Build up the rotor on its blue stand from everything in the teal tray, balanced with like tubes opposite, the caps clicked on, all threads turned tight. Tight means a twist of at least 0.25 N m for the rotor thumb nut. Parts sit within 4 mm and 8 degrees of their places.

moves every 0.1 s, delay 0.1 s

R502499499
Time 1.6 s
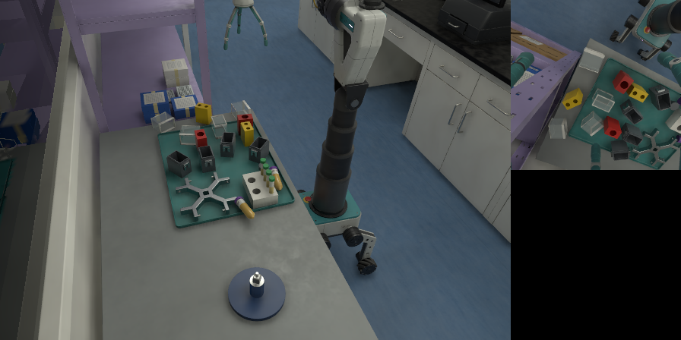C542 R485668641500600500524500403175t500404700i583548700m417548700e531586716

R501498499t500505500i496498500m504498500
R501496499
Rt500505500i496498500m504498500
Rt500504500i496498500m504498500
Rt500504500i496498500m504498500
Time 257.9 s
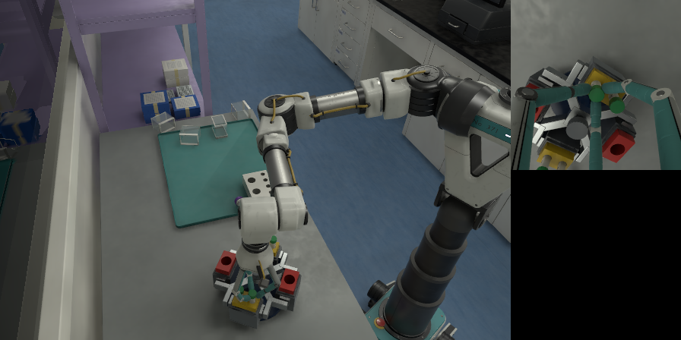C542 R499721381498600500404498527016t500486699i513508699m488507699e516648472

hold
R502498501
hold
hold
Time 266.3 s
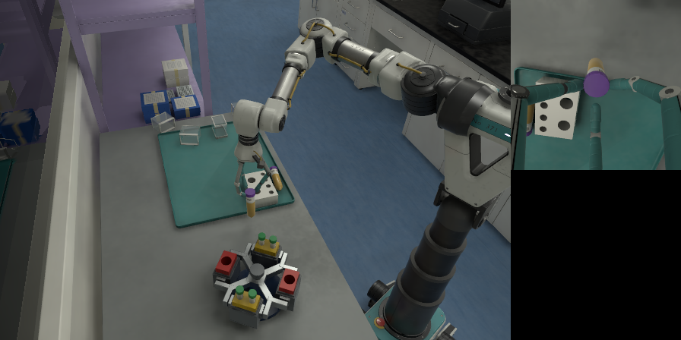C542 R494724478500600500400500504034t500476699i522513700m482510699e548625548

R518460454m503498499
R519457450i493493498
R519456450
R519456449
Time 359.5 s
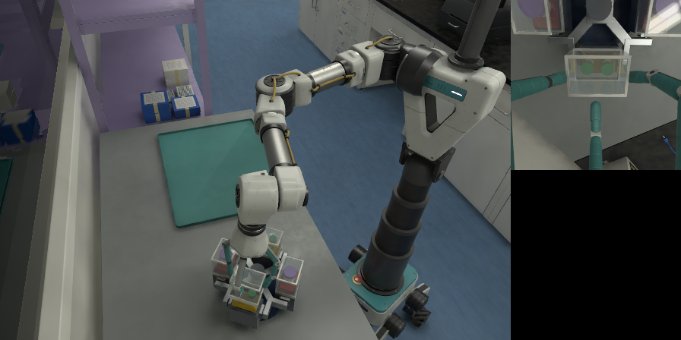C542 R494710378490599491568500426062t500453699i543527700m486508695e513635475

R506516501
R503511501
R502507500
hold
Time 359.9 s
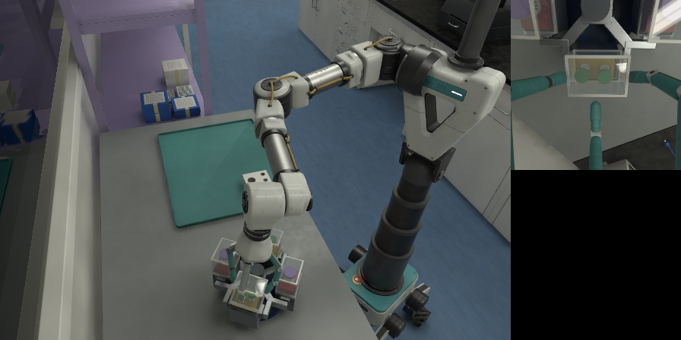C542 R495716379489599489568500427062t500453699i543527700m486508695e512639479

R501500499
R499499498500500501500
R497499497
R496499497502500498500
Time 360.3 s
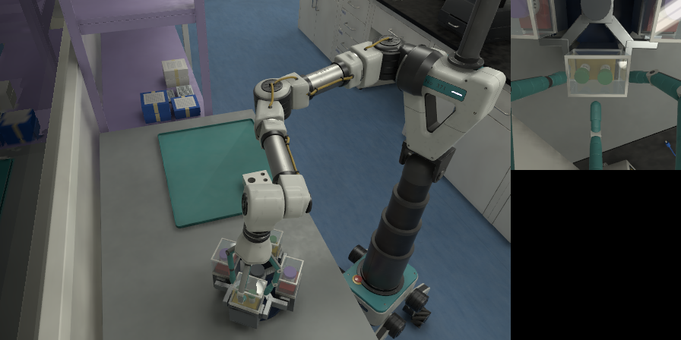C542 R494716378488599489568500427062t500453699i543527700m486508695e512639478

R495500496503500495500
R494502495506500493500
R495504495507500492500
R498503497
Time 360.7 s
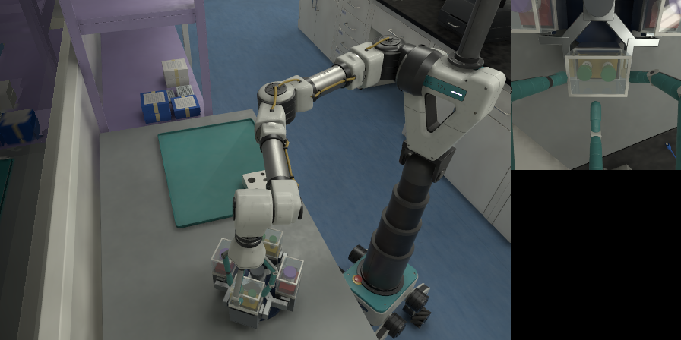C542 R493717377495600493568499427062t500454699i543527700m486508695e515639474

R501502500
hold
hold
R502499501500500500500
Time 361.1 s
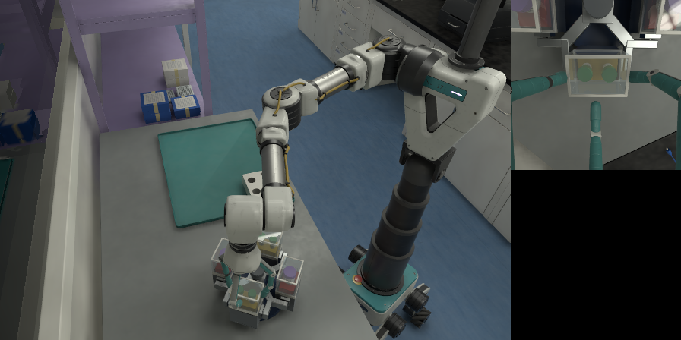C542 R492718377498600496568499427062t500454699i543527700m486508695e518640469

hold
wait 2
R502501500
R502503500
R502505500
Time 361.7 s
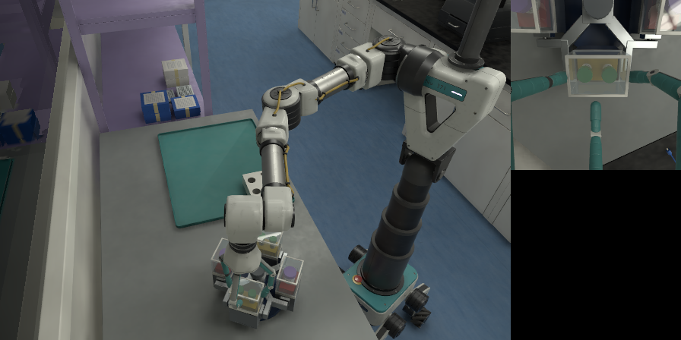C542 R492719377498600496568499427062t500454699i543527700m486508695e518640469

R502506500
R502508500
R502510501
R502512501
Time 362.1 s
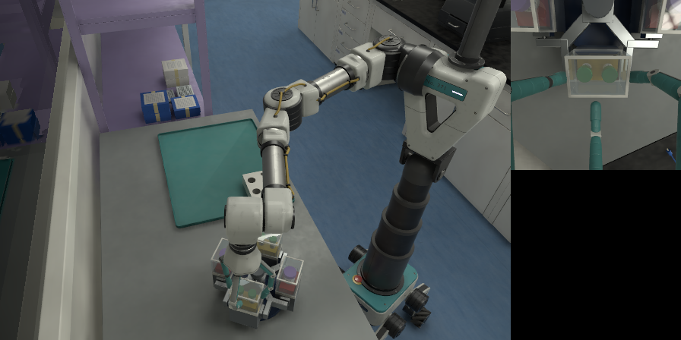C542 R492719377498600496568499427062t500454699i543527699m486508695e518640468

R502514501
R502516501
R502518501i470480495
R500500499
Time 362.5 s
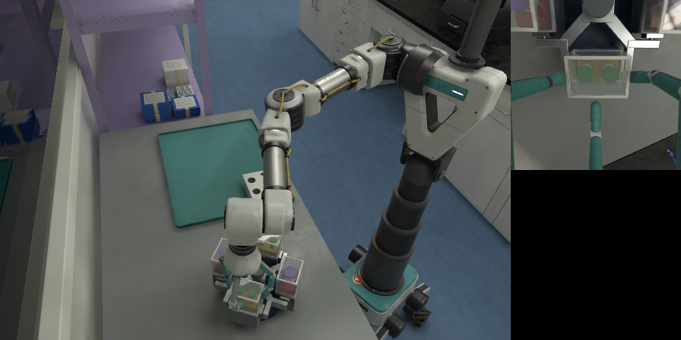C542 R492720377498600497568499427062t500454699i543528699m486508695e519641467

R501499500
R502500499
hold
hold
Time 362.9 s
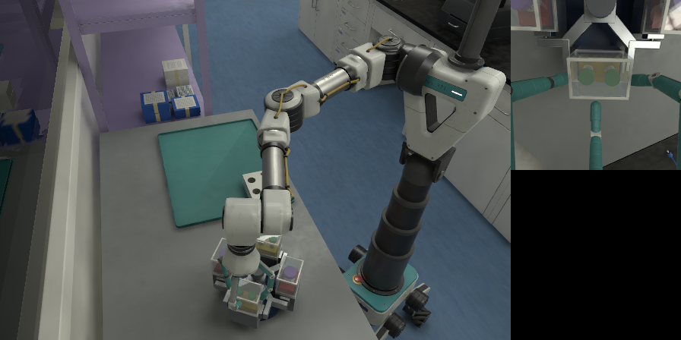C542 R492720377498600497569499427061t500456699i540531699m486508695e519641467

Rt500520497i473475495
R502499500500500500500
hold
hold
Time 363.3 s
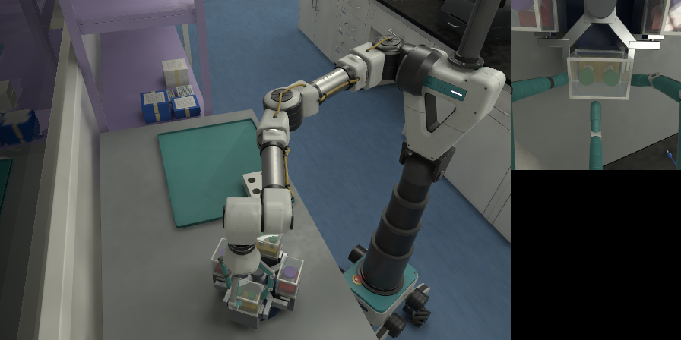C542 R492720377498600497569499428061t500456699i540532699m486508695e519641468

hold
hold
R502499500500500500500
Ri474474495
hold
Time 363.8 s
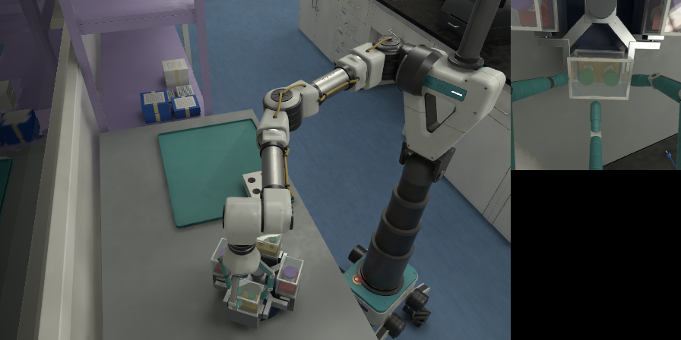C542 R492720377498600497570499428061t500456699i540532699m486508695e519641468

hold
Rt500512499i484485498
Rt500502500i497497500
Rt500499500i501500500m499500500
Rt500499500i501501500m498501500
Rt500499500i501501500m497502500
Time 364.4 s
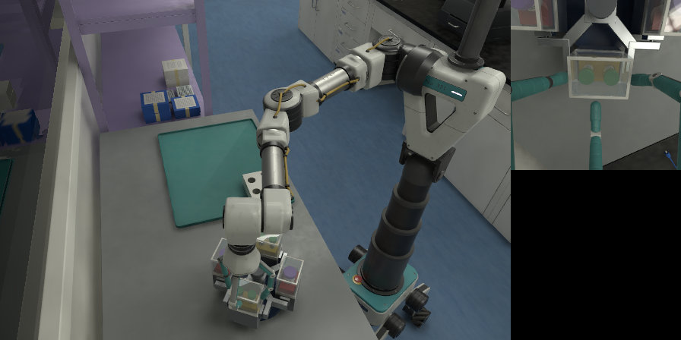C542 R492720377498600497570499428064t500454699i542533699m486508695e519641468

Rt500498500i501501500m497502500
Rt500493500i507501500m489507502
Rt500486500i512502500m478513504
Rt500489500i511500500m473516504
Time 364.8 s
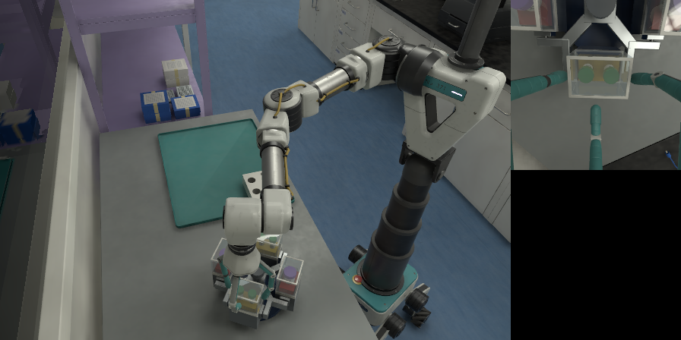C542 R492720377499600497569499428076t500449699i546534699m478513696e519641468

Rt500496500i506498500m479512502
Rt500503500i500497500m488507500
Ri498497500m495503500
R502494500500501500500i497497500
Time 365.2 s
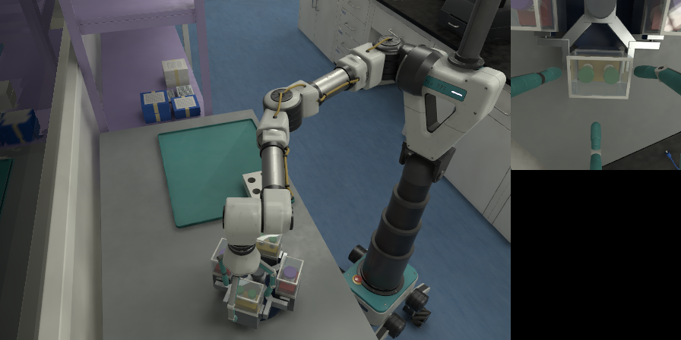C542 R492720377499600497569499428103t500443699i554532699m453527699e519641468

R505484499499502500500i496497500
R511472496t500495500i501500500m495503500
R522465489500501500500
R533463481
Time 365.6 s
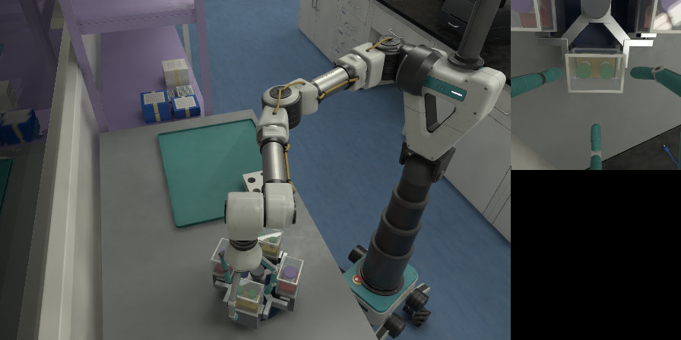C542 R494714376499600496568498427105t500441699i551530699m449529699e518639469

R543468474502500499500
R547473471
R549477471502500499500e525486469
R545480474
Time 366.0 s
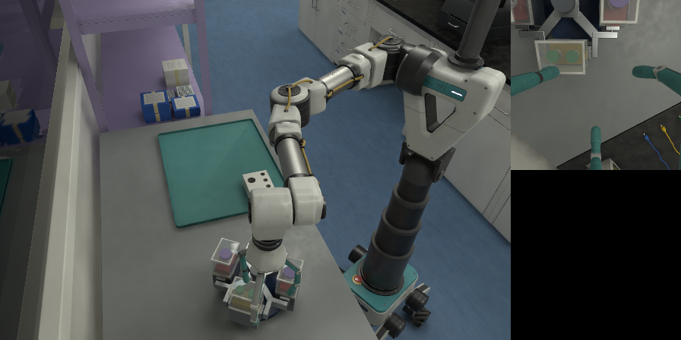C542 R508703367499600498568499427110t500439699i553531699m447531699e523634461

R537483479
R526488485501500499500
R515493492
hold
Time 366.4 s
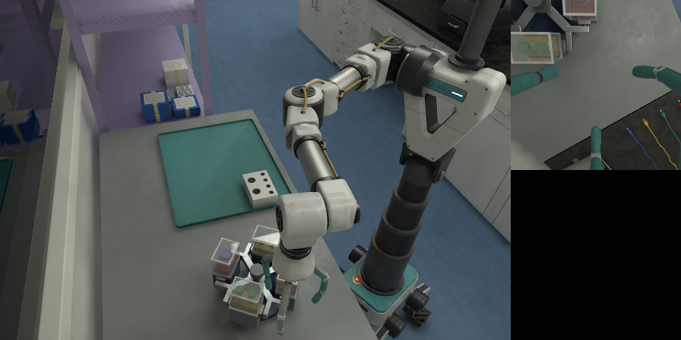C542 R520698360500600499568499427110t500439699i553531699m447531699e530630453

hold
hold
hold
hold
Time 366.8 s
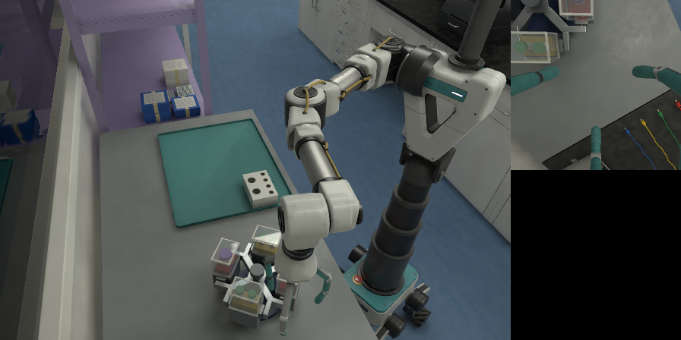C542 R520698360501600500568499427110t500439699i553531699m447531699e531630452

hold
hold
hold
hold
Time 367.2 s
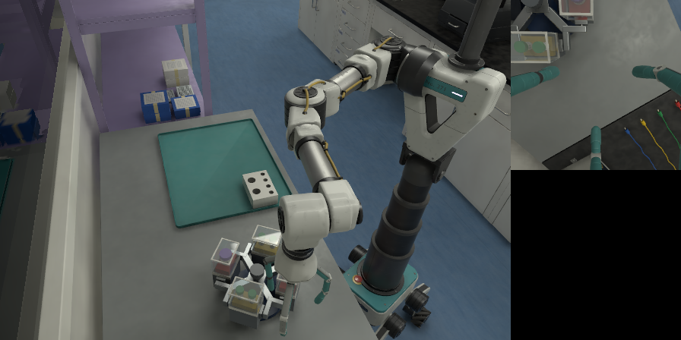C542 R520698360501600500568499427110t500439699i553531699m447531699e531630452

hold
hold
hold
hold
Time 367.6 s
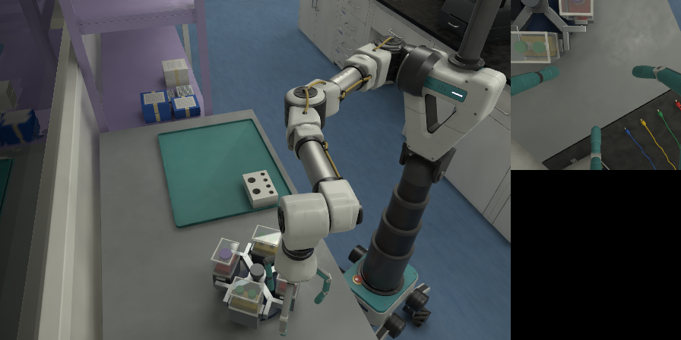C542 R520698360501600500568499427110t500439699i553531699m447531699e531630452

done
